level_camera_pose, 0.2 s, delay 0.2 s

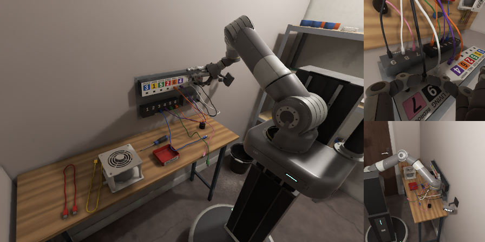R 139 429 1133, -72 70 0, -60 -61 -51, 14, tips 0 -21 156, 30 126 155, 0 17 159, -30 126 155. Base. Camera 1562, 4 55 84, 100 -7 0
R535607533428570500440439449014t500500500i500500500m500500500r500500500 B500500500

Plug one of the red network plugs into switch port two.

R544600527428570500440439448018t500499501i500498502m500502501r500499501
